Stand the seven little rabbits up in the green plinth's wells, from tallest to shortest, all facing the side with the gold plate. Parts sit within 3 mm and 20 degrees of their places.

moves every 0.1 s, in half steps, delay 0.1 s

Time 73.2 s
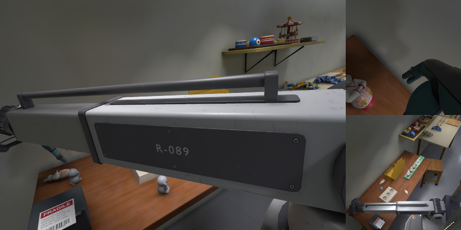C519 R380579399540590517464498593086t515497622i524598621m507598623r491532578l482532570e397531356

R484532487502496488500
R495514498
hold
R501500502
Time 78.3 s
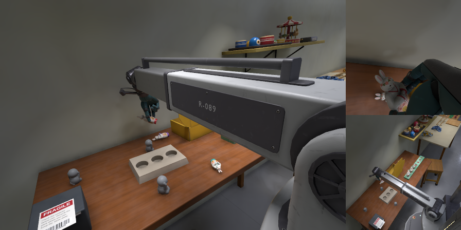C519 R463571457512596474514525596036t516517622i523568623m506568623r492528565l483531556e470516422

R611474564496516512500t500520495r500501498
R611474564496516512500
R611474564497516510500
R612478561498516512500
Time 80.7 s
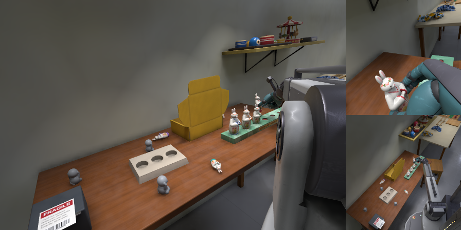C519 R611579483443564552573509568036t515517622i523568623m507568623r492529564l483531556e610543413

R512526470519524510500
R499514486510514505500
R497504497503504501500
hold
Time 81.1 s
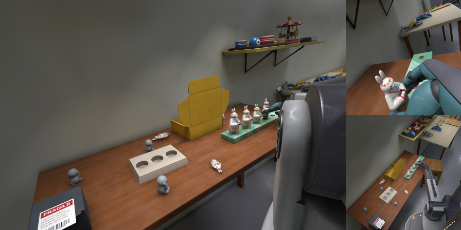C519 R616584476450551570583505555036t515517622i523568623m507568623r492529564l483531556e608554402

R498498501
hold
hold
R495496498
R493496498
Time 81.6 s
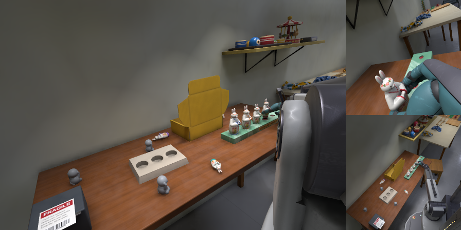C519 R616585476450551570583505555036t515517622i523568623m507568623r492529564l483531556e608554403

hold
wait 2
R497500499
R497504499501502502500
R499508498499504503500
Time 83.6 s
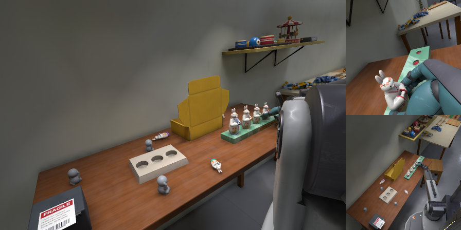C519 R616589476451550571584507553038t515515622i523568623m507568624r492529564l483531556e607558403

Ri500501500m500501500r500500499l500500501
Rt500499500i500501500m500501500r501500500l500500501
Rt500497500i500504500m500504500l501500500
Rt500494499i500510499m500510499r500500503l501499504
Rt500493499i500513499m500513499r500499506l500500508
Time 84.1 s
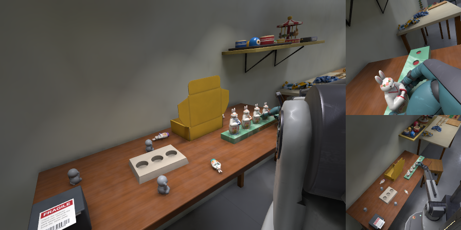C519 R616589476451550571584507553044t515513622i523572623m507572624r492529565l482531556e607558403

Rt500494500i500512500m500511500r499501509l500500506
Rt500498500i500507500l500502509
Rt500501500l500501506
R499498496t500503500r500501503l500501503
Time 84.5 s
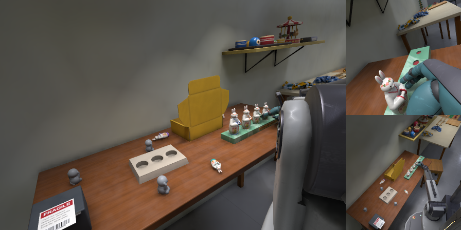C519 R616589476451550571584507553062t515507622i523585623m507584623r492529574l482531565e607558403

R506496487t500503500r500501503l500501502
R513494480l500501502
R515494477r500501502l500501504
R513494478l500500502
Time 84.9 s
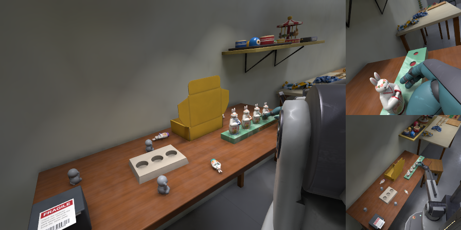C519 R618589473451550571584507554059t515510622i523585623m507584623r491531577l482532568e608558400

R508496486l500500502
hold
hold
R501484497499494498500t500498500i500502500m499502499
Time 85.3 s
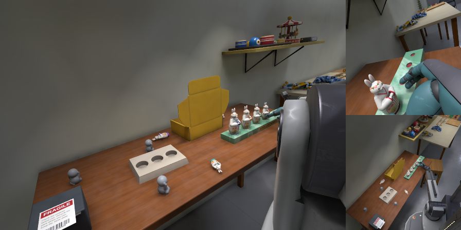C519 R620588471451550571584507553059t515510622i523585623m507584623r492531578l482532570e610557398

R504466494500488494500t500494500i500505500m499506499
R500442494498482490500t500491500i500508499m500509499
R488422496499476486500t500490500i500509499m500510500
R470402499498472484500
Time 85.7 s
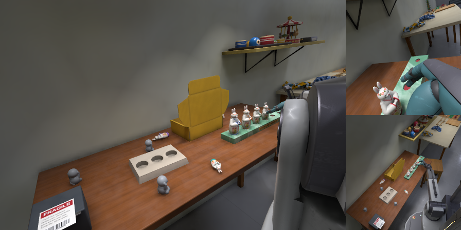C519 R620580470446554565579503562072t515504622i523591622m506591622r492531578l482532570e613551397

R450392505497468482500
R433392511496470484500t500499500
R422396516496472484500
R412402517496472484500
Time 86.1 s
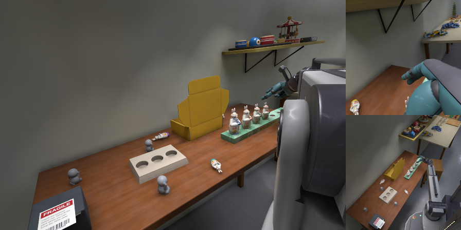C519 R608558471441562551563496577082t515499622i524596621m506596623r492531578l482532570e611531399

R409406519496474484500
R405410520496476484500
R400414520496478484500
R398418519494480485500
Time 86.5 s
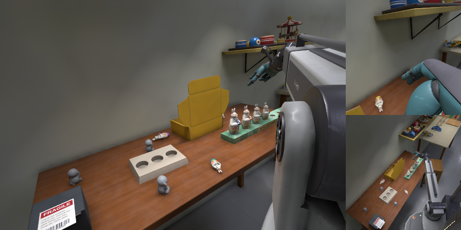C519 R589538474441571538547492588082t515499622i524596621m506596623r492531578l482532570e600511406

R395422518493480483500
R390428520493480481500
R385436519495480481500
R379450520494482479500
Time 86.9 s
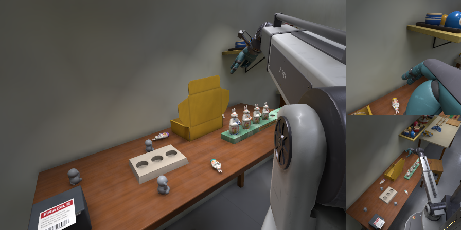C519 R567522478447581526533492594082t515499622i524596621m506596623r492531578l482532570e583493413

R374468519494482474500
R369492517495482472500
R371516510495480470500
R376540502496480467500
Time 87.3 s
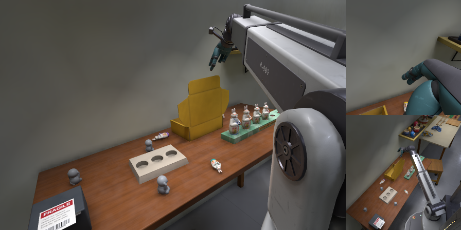C519 R540518481461591516518491598082t515499622i524596621m506596623r492531578l482532570e560483420

R382558495496480467500
R388572488498480467500
R396578483497480465500
R401584477497480465500
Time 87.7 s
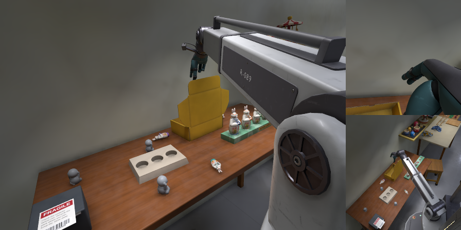C519 R517532479484598509501491600082t515499622i524596621m506596623r492531578l482532570e534489422

R402586474498480467500
R405588473499480466500
R409590471499478466500
R412594468499478466500
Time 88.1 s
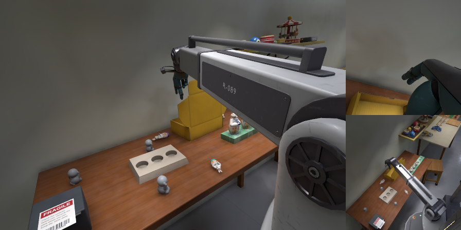C519 R497550473509599508484494599082t515499622i524596621m506596623r492531578l482532570e511503419

R416598466499478466500
R420600467501478465500
R427598468501478465500
R440590472503480469500
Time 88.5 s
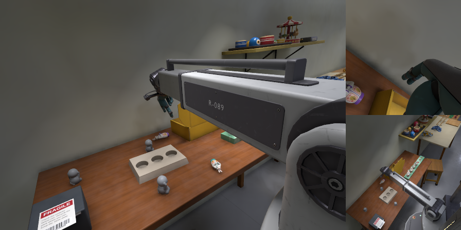C519 R481571466533594512467499594082t515499622i524596621m506596623r492531578l482532570e490520413

R455576479502482473500
R471558488501486480500
R484540493501490487500
R492520497
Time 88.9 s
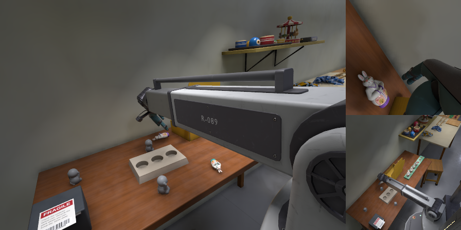C519 R473586462547586518456505590082t515499622i524596621m506596623r492531578l482532570e477535408

hold
hold
hold
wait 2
R503502501
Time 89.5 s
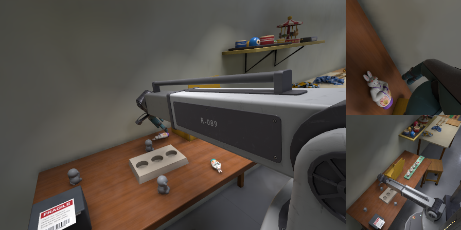C519 R472587461548585519455505589082t515499622i524596621m506596623r492531578l482532570e476538407

hold
hold
hold
R498504501t500503500i500497501m500496500
R496512501t500507500i500493501m500493500
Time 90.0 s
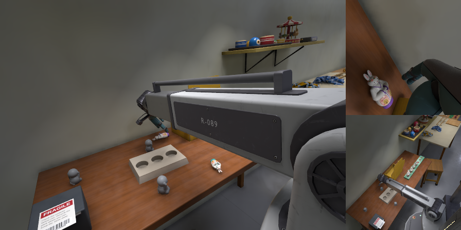C519 R473588462548585519455505589082t515499622i524596621m506596623r492531578l482532570e476538407

R494526502t500510500i500490501m500490500
R494536502499498498500t500511500i500489501m500489500
R496540501t500509500i500490500m500488500
R498536501t500507500i500489500m500488500
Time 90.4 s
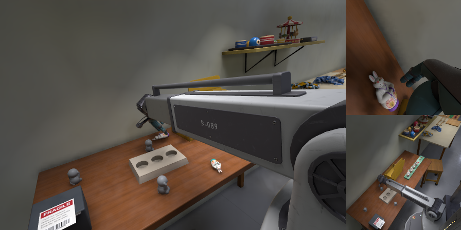C519 R472592462549585519455506589063t515508622i524586623m506587623r492531578l482532570e476542408

R498524501t500505500i500489500m500488500
R498514501t500505500i500489500m500489500
Rt500506500i500489500m500489500
R502504499500500500500t500508500i500490500m500495500
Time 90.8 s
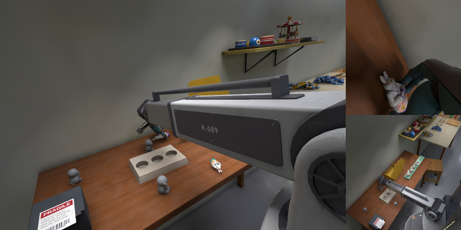C519 R471598462549585520455506589042t515516622i523575623m506572623r492531578l482532570e475547408

Rt500508500i501495500m500496500
Rt500498500m500499500
Rt501504498i500495499m500495498r500500498l500500499
Rt502511497i499491498m500491497r500499496l501499497
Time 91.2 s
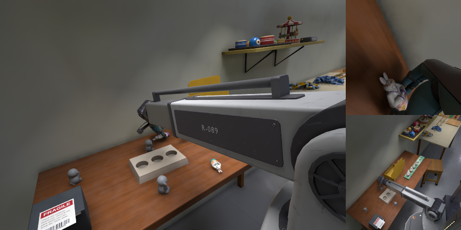C519 R472598462548585520455505589034t515519623i523569623m506568623r492531578l482532570e475547408

R500504500t502518496i499490498m500490497l502499496
Rr500499496l502499496
R500500500t502519496i499491499m499490497r500499496l502500496
R500490500t502519495r500499496l501499496
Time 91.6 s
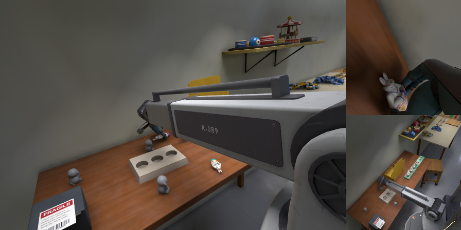C519 R472598462549585520455505589032t515519622i523566623m507565623r492530575l483531566e475547408

R501472504499502503500r500499496l501499496
R507444508495508510500t501514497i500494499m500494498r500499496l500499496
R517422515491514516500r500499496
R530404527485518523500t501516496i500493498m500493497r500499496l500500498
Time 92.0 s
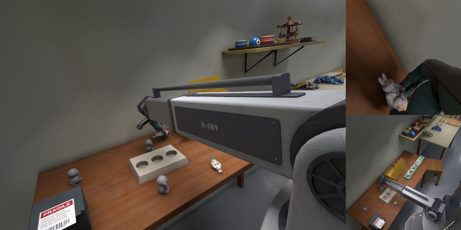C519 R472592462546587517457505590032t515519622i523566623m506564623r492529571l484530561e477541409

R545396538481518527500t502518496i499492498m500492497r500499496l501501498
R560400548479516530500t502520495i499491498m500491497r500500496
R572412553480512531500r500500496l500501499
R575432550485510532500l500500499
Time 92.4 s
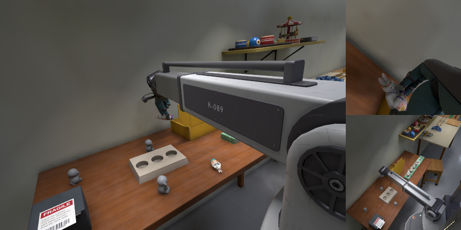C519 R481571469530595500467510594031t515519622i524565623m507565623r492528567l484531558e488520421

R570452541488506529500i499492498r500500497
R554472528494504522500
R537484518498504516500
R517494506
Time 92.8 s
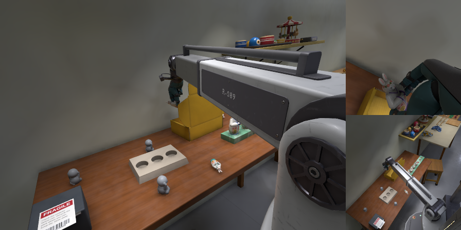C519 R495560478509599490470512594031t515519622i524565623m507565623r492528565l483531556e508509434

R505498502501500502500
hold
hold
hold
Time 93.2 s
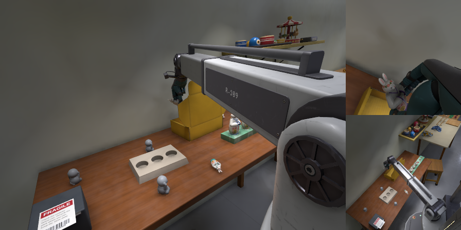C519 R497560479506599490470511595031t515519622i524565623m507565623r492528565l483531556e512508434

hold
R497502499
hold
R497500499
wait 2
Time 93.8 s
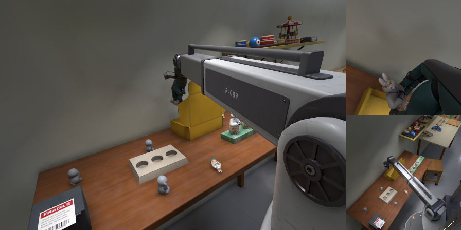C519 R497560479506599490470511595031t515519622i524565623m507565623r492528565l483531556e512509434

hold
B499498500
B497491500
B493481500
B489470499
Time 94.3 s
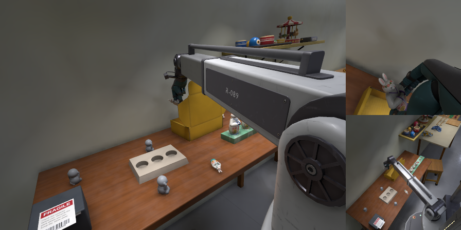C519 R498560479506599490470511595031t515519622i524565623m507565623r492528565l483531556e513509435

B486462499
B483455499
B481451499
B481448499
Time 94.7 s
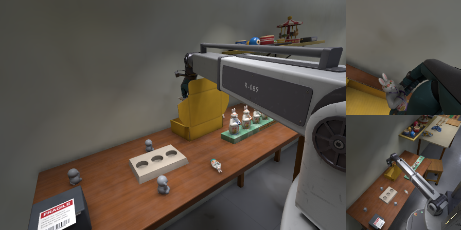C519 R512560488506599490470511595031t515519622i524565623m507565623r492528565l483531556e528509444

B481447499
B481449499
Rt503520495 B482452499
B484458499
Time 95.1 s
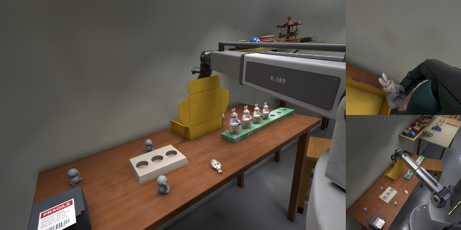C519 R534560501506599490470511595031t515519622i524565623m507565623r492528565l483531556e548509456

B487466499
B491475500
B495484500
hold
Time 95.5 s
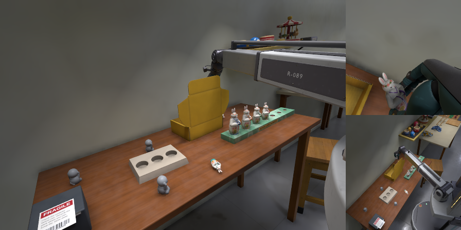C519 R548560509505599490471511595031t516518622i524565623m507564623r492528565l483531556e563509465

hold
hold
hold
hold
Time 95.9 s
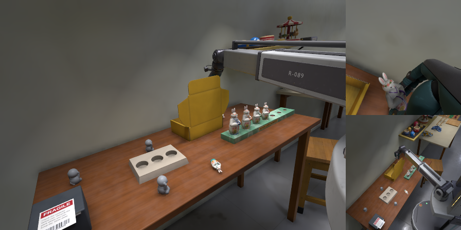C519 R549560510506599490471511595031t516518622i524565623m507564623r492528565l483531556e564509466

hold
hold
R512500504500502506500
R531504507503502514500
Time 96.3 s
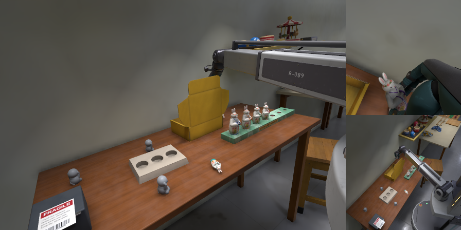C519 R549560510505599490471511595031t516518622i524565623m507564623r492528565l483531556e564509466

R555512508510504524500
R571520506515508533500
R590532499522514539500
R601542488528520543500
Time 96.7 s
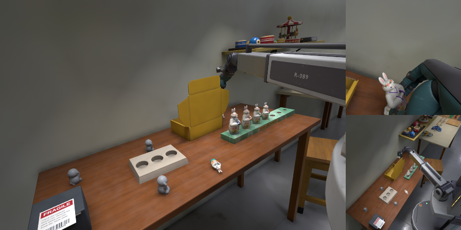C519 R561563512485599498474498597031t516518622i524565623m507564623r492528565l483531556e579514464

R603542479531528541500
R599540472532536537500
R598532470524544534500
R601526473517548532500t501520495i499493499
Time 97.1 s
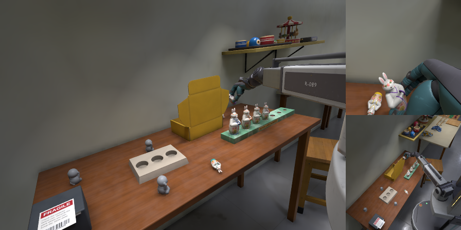C519 R583572509460588526501472596031t516518622i524565623m507564623r492528565l483531556e603532447

R605518476510550531500
R610514478502550533500
R611512476499548535500
R613516471497544536500
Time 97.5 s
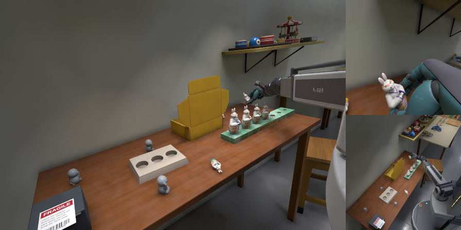C519 R606575504453575547542472586031t516518622i524566623m507564623r492528565l483531556e615542433

R605520456498542537500
R591526443498538539500
R563532436501534536500
R537534440502530532500
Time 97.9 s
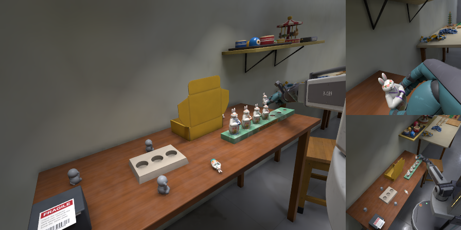C519 R628579494449561561571489569031t516519622i524566623m507564623r492528565l483531556e627548421

R515530456501522523500
R504524471500514517500
R499516486499508509500
hold
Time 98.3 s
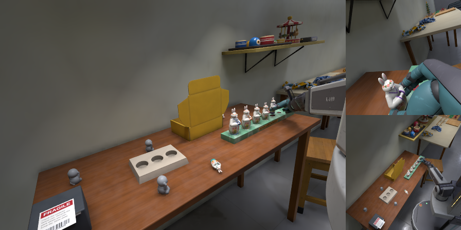C519 R632585486450551570582501558031t516519622i524566623m507564623r492528565l483531556e628554411

R496500501500500500500
hold
hold
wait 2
R498498501
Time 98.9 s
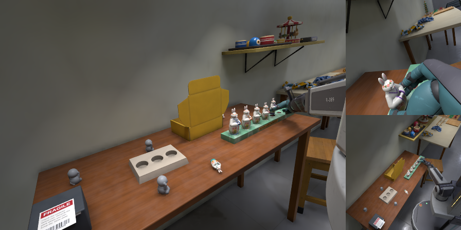C519 R632585486450551570582502557031t516519622i524566623m507564623r492528565l483531556e627554411

hold
R498498501
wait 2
R500502500
R500506500496498501500
R502508499494498502500
R502510499496498501500
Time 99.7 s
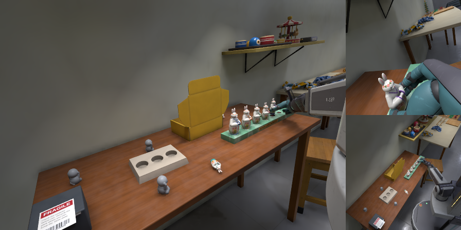C519 R632586486449552569581502558031t516519622i524566623m507564623r492528565l483531556e628555411

R500510500
R498510501
R498510501
R498508501
